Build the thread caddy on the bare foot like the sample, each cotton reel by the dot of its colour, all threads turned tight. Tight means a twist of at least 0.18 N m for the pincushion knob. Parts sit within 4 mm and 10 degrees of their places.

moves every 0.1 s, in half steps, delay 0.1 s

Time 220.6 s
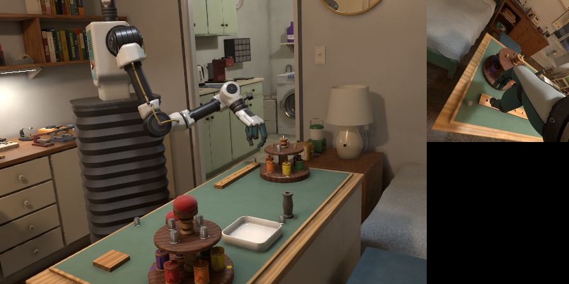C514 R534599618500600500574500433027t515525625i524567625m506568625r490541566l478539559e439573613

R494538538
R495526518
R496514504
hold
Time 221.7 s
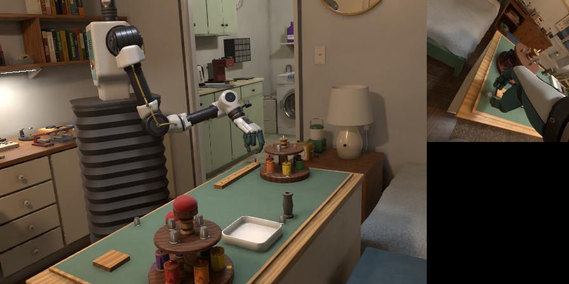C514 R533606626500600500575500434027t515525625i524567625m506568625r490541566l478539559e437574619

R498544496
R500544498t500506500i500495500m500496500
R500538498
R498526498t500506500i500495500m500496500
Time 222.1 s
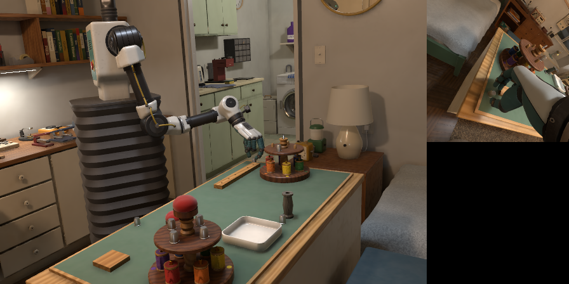C514 R533614626500600500575500434023t515528625i524565625m506566625r490541566l478539559e436574619

R498514496t500505500i500495500m500496500
Rt500505500i500495500m500496500
Rt500505500i500495500m500496500
Rt500502499i500499499m501500500
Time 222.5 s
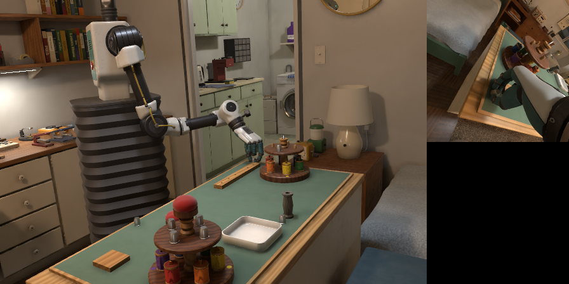C514 R533616626500600500575500434013t515532625i524561626m506562625r490541566l478539559e435574619

Rt500506498i499497499m500499499r500500499
Rt501508498m500498499r500500497l501500498
Ri499496499
Rt501507498m500497499r500500497l501501497
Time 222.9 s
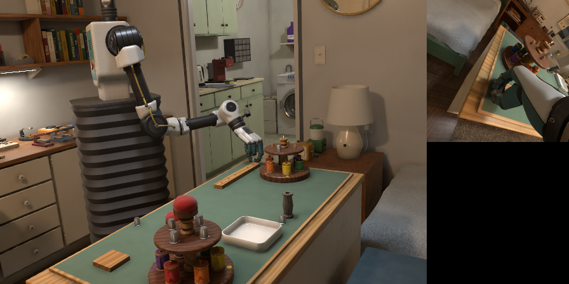C514 R533616626500600500575500434013t515533625i524561626m506562625r490541564l479539558e435574619

Rr500500497
R500502498l500500498
Rt501506498r499501497l500500498
hold
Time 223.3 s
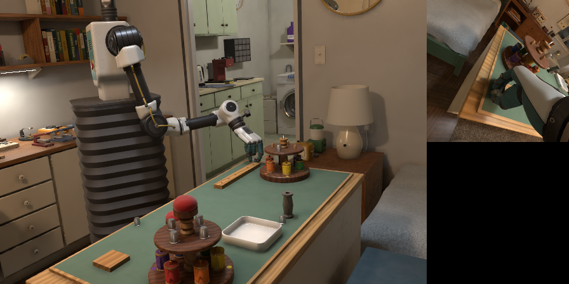C514 R533616626500600500575500434012t515533624i524560626m506562625r491541561l479540555e435574619

R500502496
hold
hold
R500488496
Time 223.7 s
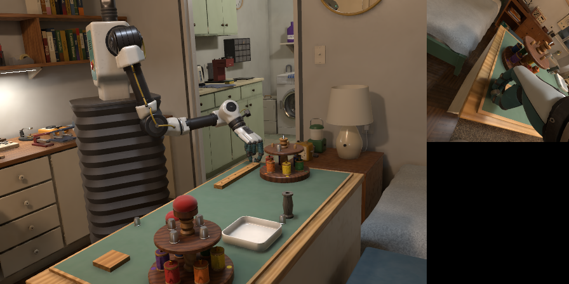C514 R533616626500600500575500434012t515533624i524560626m506561625r490541559l479540554e435574619

R500474494
R507454486502494500500
R517442475502488500500
R534428458500478500500
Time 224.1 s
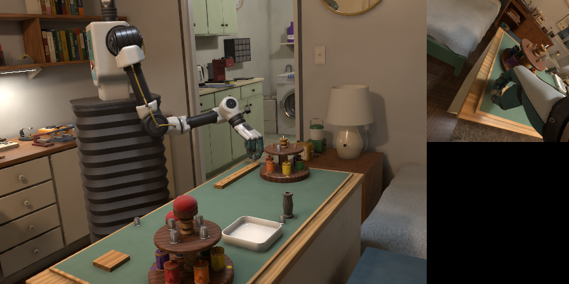C514 R534610625500600500577500436012t515533624i524560626m506561625r490541559l479540554e437574617

R543422444500470500500
R553422434500464500500
R557426429500462500500
R559438427500462500500
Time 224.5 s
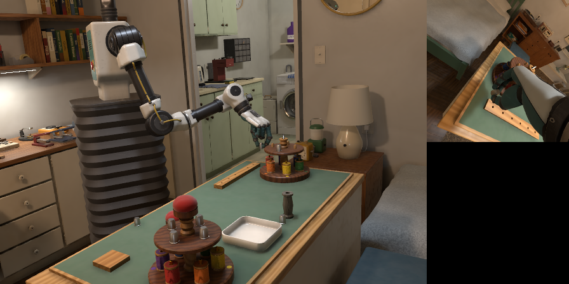C514 R543594615500600500588500452012t515533624i524560626m506561625r490541559l479540554e447569600

R559448427502460498500
R555462429502462498500
R551472436502466498500
R542484446500472500500
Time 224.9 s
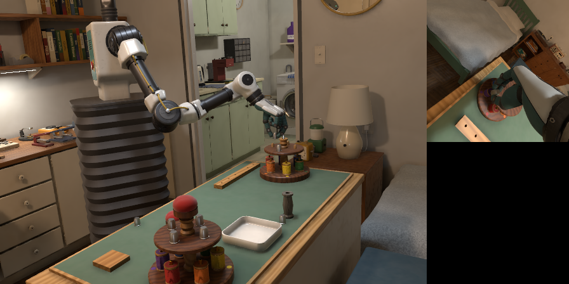C514 R554585602500600500597500477012t515533624i524560626m506561625r490541559l479540554e455558581

R534490456500476500500
R523500469500482500500
R515502477502488498500
R505506486
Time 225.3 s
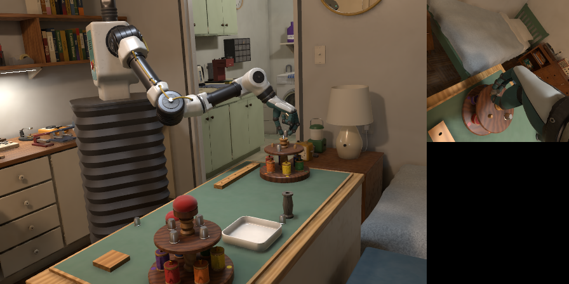C514 R561583595500600500600500492012t515533624i524560626m506561625r490541559l479540554e459552576

hold
hold
hold
hold
hold
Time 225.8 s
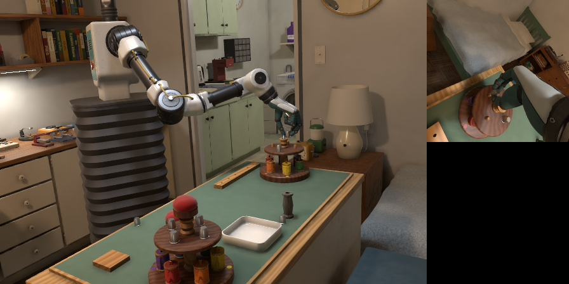C514 R561583594500600501600500493012t515533624i524560626m506561625r490541559l479540554e459552575

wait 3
R496504494
hold
hold
R498502496500500500500
Rt502506499l500501499
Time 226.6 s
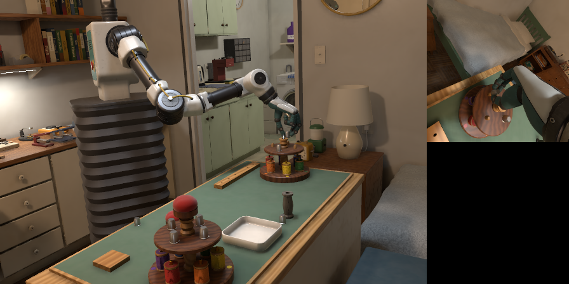C514 R561583594500600500600500493012t515533624i524560626m506561625r490541559l479540554e458552575

hold
hold
hold
hold
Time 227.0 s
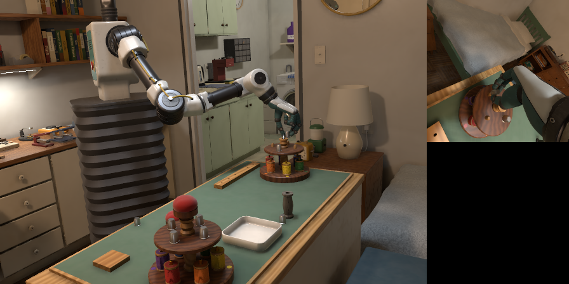C514 R561583594500600500600500493013t516533625i524560626m506561625r490541559l478541553e458552575

hold
R498514496
R498526496498500500500
R498532496
R500528496
R500522496
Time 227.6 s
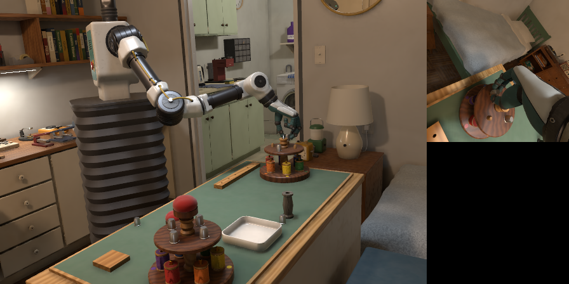C514 R561587594500600499600500493013t516533625i524560626m506561625r490541559l478541553e458554577

R498522496t500505499i500497499
Rt500502500i500499500m500499500
Rt500499500i500501500m500501500
Rt500497500i500504500m500504500
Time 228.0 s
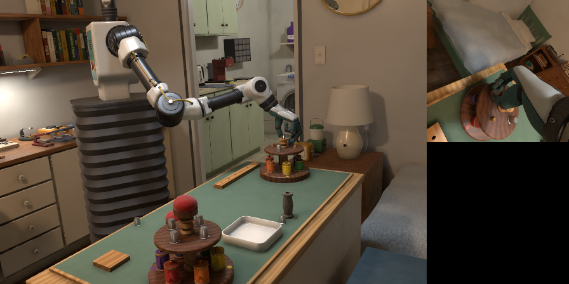C514 R561590594500600499600500493013t515532625i524561626m506561625r490541559l478541553e457555578

Rt500495500i500505500m500506500
Rt500494500i500506500m500506500r500500502l500500502
Rt500496499i500504500m500502500
hold
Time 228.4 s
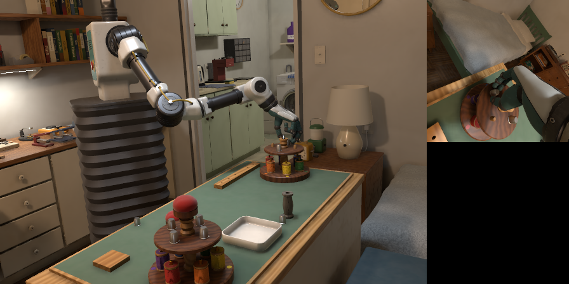C514 R561590594500600499600500493025t515527625i524566626m506567625r490541560l478541554e457555578

R498504496r500500502l500500502
Ri500499500r500500502
Rt500501500
Rr500500502l501500502
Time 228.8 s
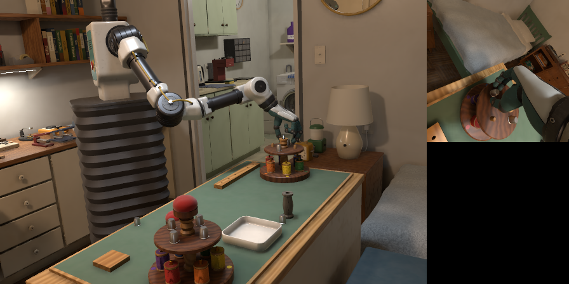C514 R561590594500600499600500493025t515527624i524567626m506567625r490541563l478541557e457555578

Rr500500502
Rr500500502
Rl500499501
Rr500499501
R498494496
R498482496r500499501l501499501
R504470494t500499500i500501500m500501500
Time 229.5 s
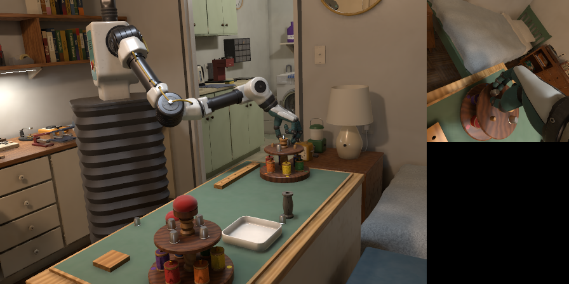C514 R561589594500600499600500493024t515527624i524566626m506567625r490541565l478540559e458554578

R512468491
R529474487
R551482480500502500500
R559492479502502500500
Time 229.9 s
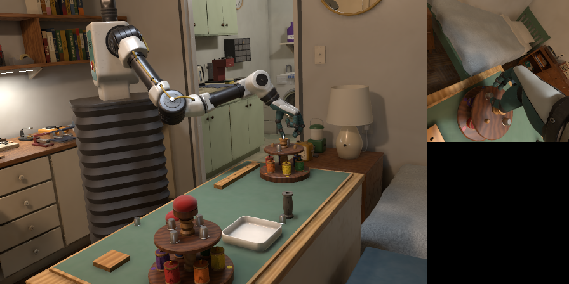C514 R565583593500600499600500493026t515526624i524567626m506567625r490540566l479539560e463552580

R549502484
R528508489
R510506494500502498500
hold
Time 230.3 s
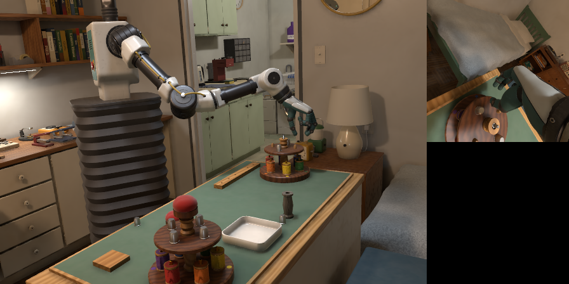C514 R574583591500600500600500492026t515526624i524567626m506568625r490540566l479539560e470550585

hold
hold
B500500499
B501497492
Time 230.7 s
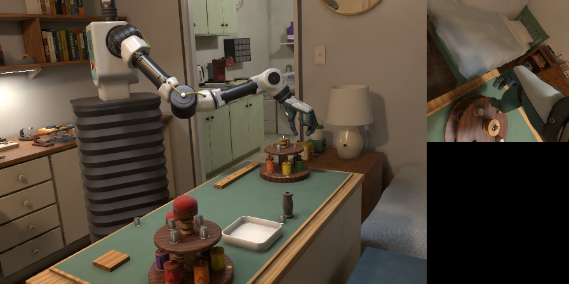C514 R574583591500600500600500491026t515526624i524567626m506568625r490540566l479539560e469550585

B504492479
B506487463
B508482449
B510477438
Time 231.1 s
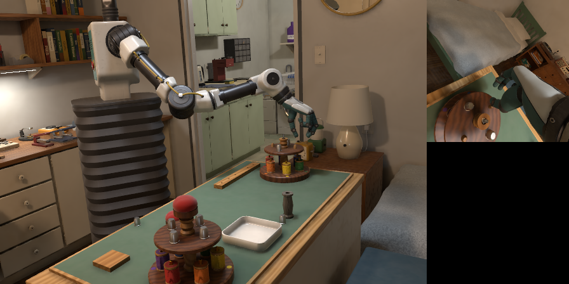C514 R571583575500600500599500484026t515526624i524567626m506568625r490540566l479539560e466550575

B511473431
R497504496 B511471425
B511472424
B511474427
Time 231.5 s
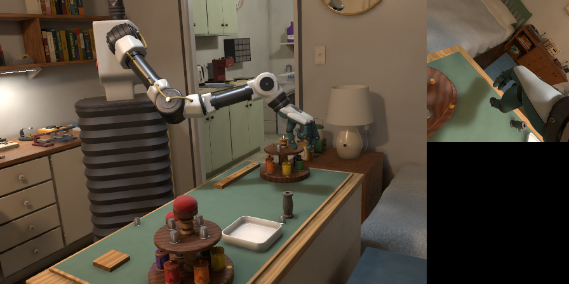C514 R560584533500600500593500464026t515526624i524567626m506568625r490540566l479539560e456550554

B510475433
B508479443
B506484455
B505489469
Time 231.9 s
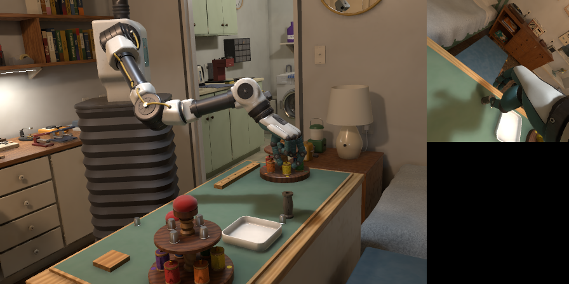C514 R541583498500600500585500448026t515526624i524567626m506568625r490540566l479539560e444550539

B503495486
hold
hold
hold
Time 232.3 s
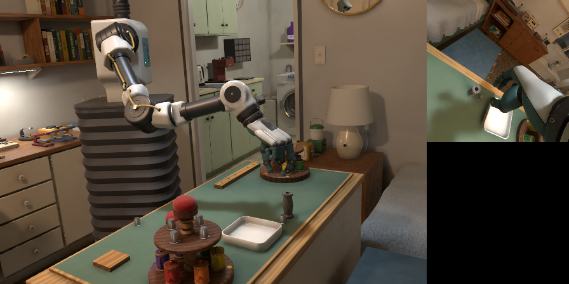C514 R537583492500600500583500445026t515526624i524567626m506568625r490540566l479539560e442550537

hold
hold
R499510494
R499520494
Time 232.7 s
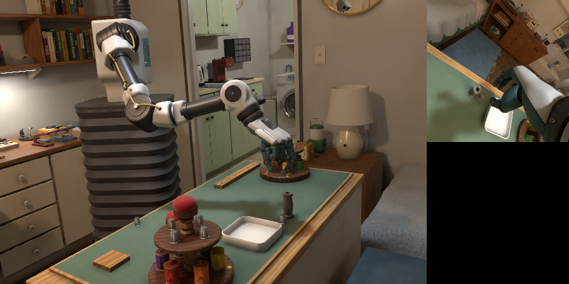C514 R537583491500600500583500445026t515526624i524567626m506568625r490540566l479539560e442550537

R501548490
R502576485
R501592483
R501588486500502500500
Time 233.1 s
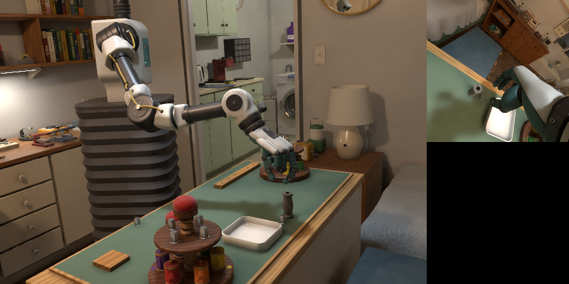C514 R537593490500600500583500445026t515526624i524567626m506568625r490540566l479539560e445551540

R500570488
R499550494
R498526497
hold
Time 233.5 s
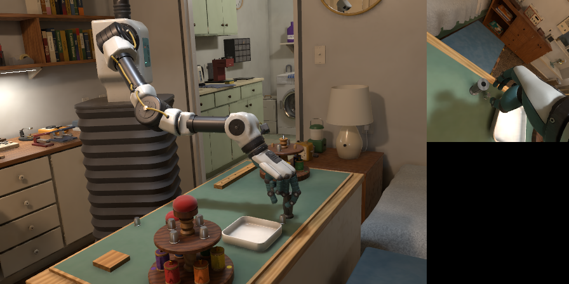C514 R538606488500600500583500444026t515526624i524567626m506568625r490540566l479539560e449551543

hold
hold
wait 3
R497516499
R497532499
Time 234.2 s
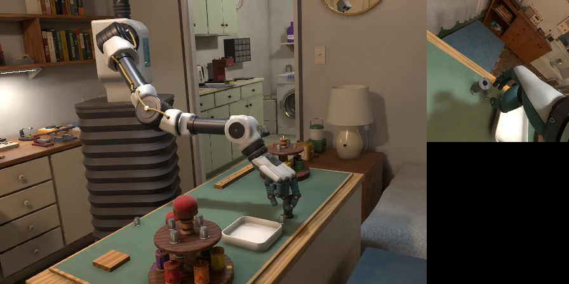C514 R538606488500600500583500444026t515526624i524567626m506568625r490540566l479539560e449551543

R496544500
R497544499t500504500i500494500m500495500
R497536499
R499526498t500504500i500494499
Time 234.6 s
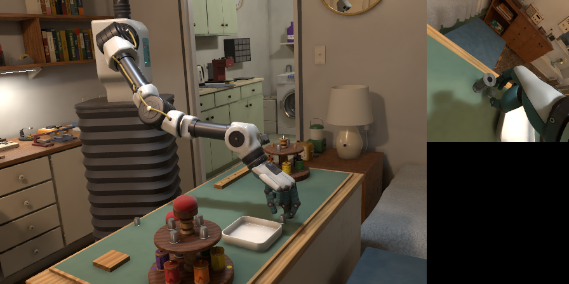C514 R538614488500600500583500444022t515528624i524565626m506565625r490540566l479539560e452551545

R497514499t500504500i500493499m500495500
R497508499i500494500m500495500
Rt500504500m500495500
Rt500501500i499500500m500499500
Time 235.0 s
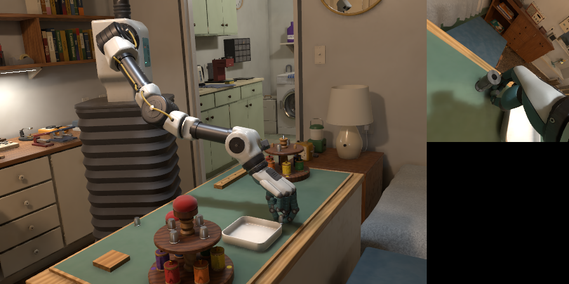C514 R538616488500600500583500444014t515531625i524558626m506560626r490540566l479539560e452551546

Rt500506499i499498499m500499499r500500499l500500498
Rt500507498r500500497
Rt500508498i499496499m500496499l501500497
Rm500496499r500500497
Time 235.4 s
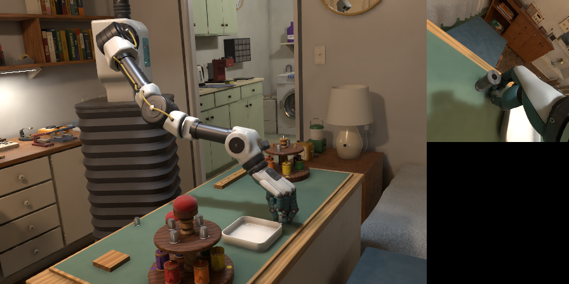C514 R538616488500600500583500444013t515532624i524559626m506560625r490540564l479539558e452551546

Ri499495499r500500497l501501497
R499504498
hold
Rt501507498r500501498l500501498
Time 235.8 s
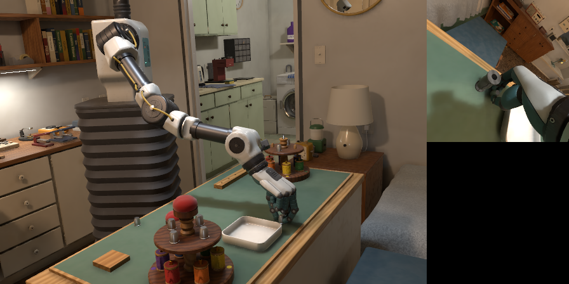C514 R538616488500600500583500444012t515531624i524558626m506559626r490541560l479540554e453551546

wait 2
R499488498
R499470498
R498438497
R498412497501498502500
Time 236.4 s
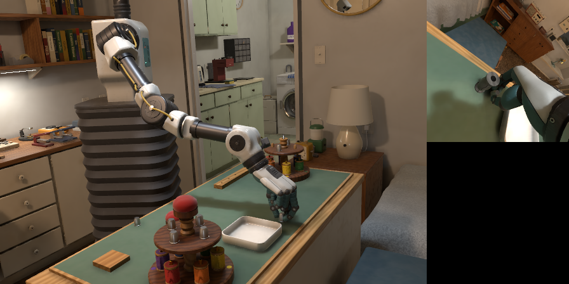C514 R538612488500600500583500444012t515531624i524558626m506559626r490541559l479541554e450551544

R501390497500496500500
R506384499500494500500
R514382503502492499500
R524380504503488501500
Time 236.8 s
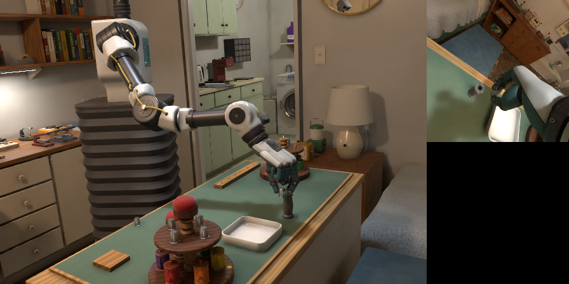C514 R539591489500600500584500446012t515531624i524558626m506559626r490541559l479541554e447548539

R533398508503482501500
R541416510500476500500
R556438515500470500500
R565450519500464500500
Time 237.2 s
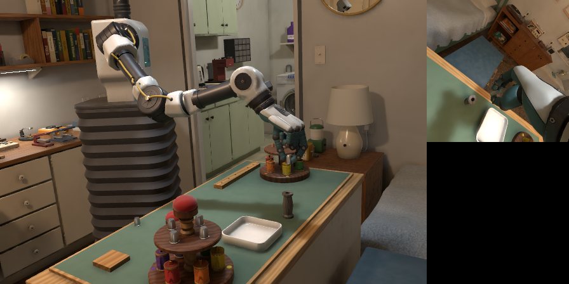C514 R547571491500600500590500457012t515531624i524558626m506559626r490541559l479541554e457540538

R572458527502460499500
R569462538502458499500
R562468556500458500500
R552476574499458498500
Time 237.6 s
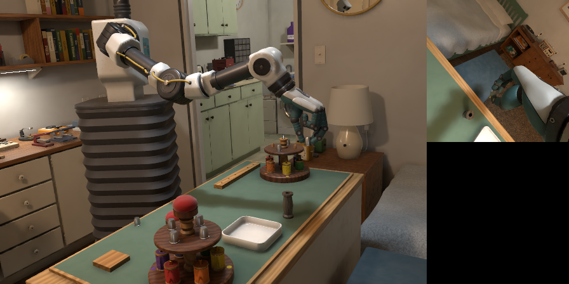C514 R561563497500600501599501483012t515531624i524558626m506559626r490541559l479541554e472526543

R539488596499458498500
R526498608502460499500
R509510616500464500500
R500516617502470499500
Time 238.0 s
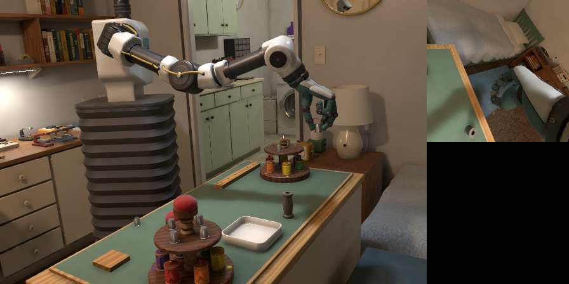C514 R569560516500600500599500511012t515531624i524558626m506559626r490541559l479541554e476528550

R492522619502472499500
R491524620502474499500
R488526619500474500500
R488526619500476500500
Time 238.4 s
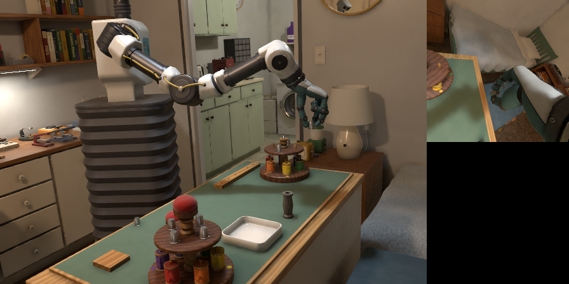C514 R568564540500600500596500530012t515531624i524558626m506559626r490541559l479541554e473540559

R487524618503476501500
R489526617503476501500
R488532612503476501500
R490540604500478500500t502506499r500501499
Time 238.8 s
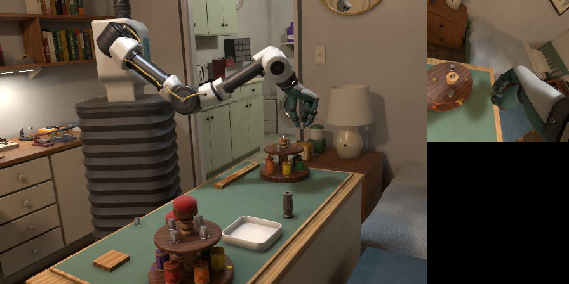C514 R567569563500600500589500545012t515531624i524558626m506559626r490541559l479541554e472547572

R490552583500482500500
R492560556502488499500
R493556527503494501500
R496544509
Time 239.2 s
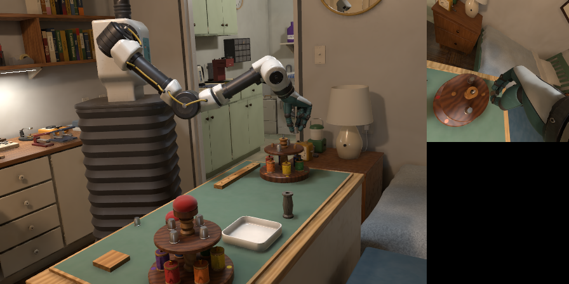C514 R566579579500600500584500555012t516531625i524558626m506559625r490542559l479541553e470552580

R497524499500500500500
R496512498
R496502498
hold
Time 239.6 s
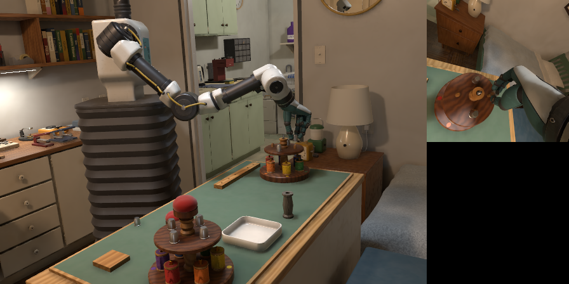C514 R566583580500600500583500555012t516531625i524558626m506559625r490542559l479541553e470552581

Rt500507498m500498499
hold
hold
R496512498
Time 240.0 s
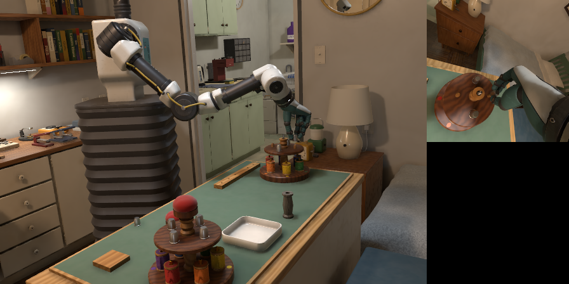C514 R566583580500600500584500555012t516531625i524558626m506559626r490542559l479541553e470552581

R496524498502500499500
R496532498
R495526496
R495522496
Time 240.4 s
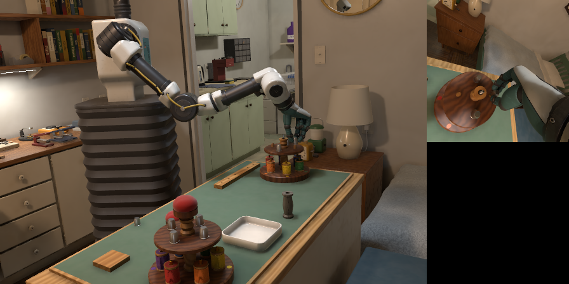C514 R566587580500600501583500555012t515531625i524558626m506559626r490542559l479541553e469553581

R496520498t500505499i500497499
R496514498t500502500i500499500m500499500
Rt500499500i500501500m500501500
R498502497t500497500i499504500m500504500
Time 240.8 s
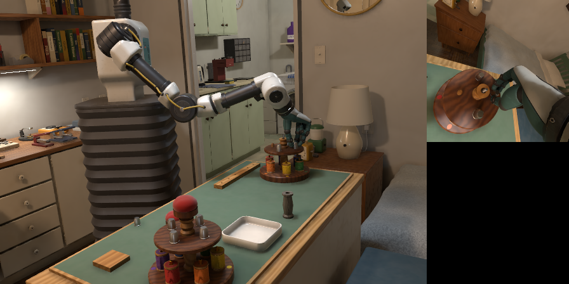C514 R566590580500600501583500555013t515530625i524558626m507560626r490542559l479541553e469553581

Rt500495500i500505500m500506500
Rt500494499i500510499m500507499r500499503l500499502
Rt500498500i500507500m500505500r500498503l500499504
Ri500504500m500502500r500497504
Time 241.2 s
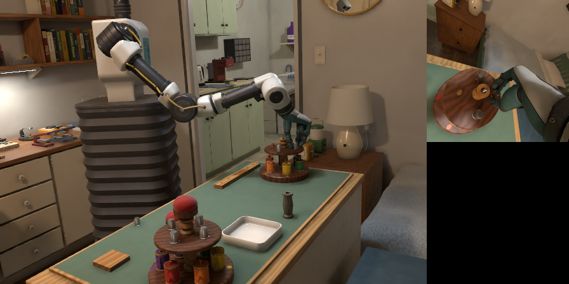C514 R566590580500600501583500555025t515525624i524565626m507566625r490541560l479540554e469553581

Rt500502500r500499503l500499504
hold
Rr500500502l500500502
Rr500500502
Ri500499499
Rr500501501
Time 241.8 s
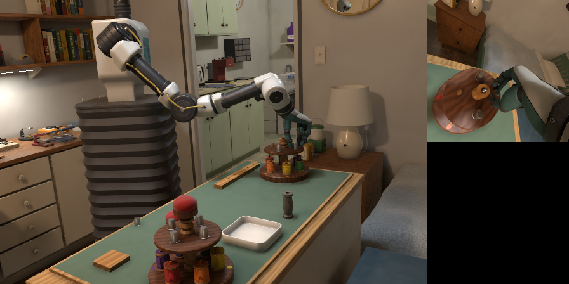C514 R566590579500600501583500555025t515527624i524567626m507567625r490539565l478539559e469553581

R496494498
R496480498
R494470494t500499500i500501500m500501500
R490468492500498500500
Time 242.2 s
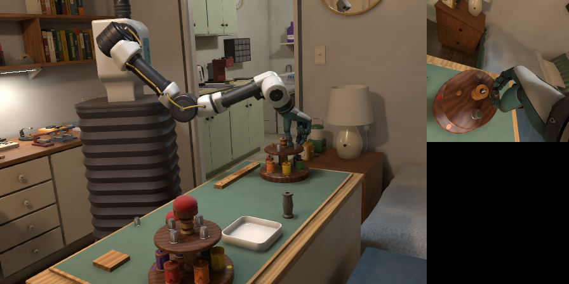C514 R566587579500600501583500555025t515527624i524567625m507567625r490540566l478539559e469553581

R479470480500492500500
R463468466500486500500
R447472450500480500500
R434480437502478499500
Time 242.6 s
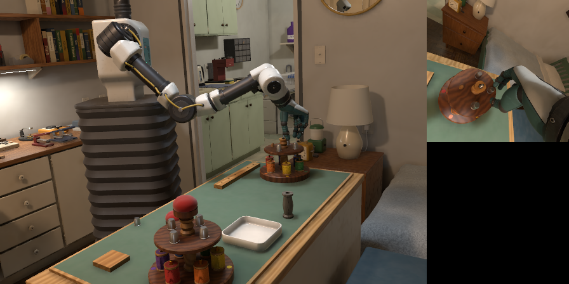C514 R560581574500600500579500562027t515526624i524567625m507568626r490540566l478539559e467554575

R425496426502478499500
R415510418500482500500
R412524415501484502500
R412530415501486502500
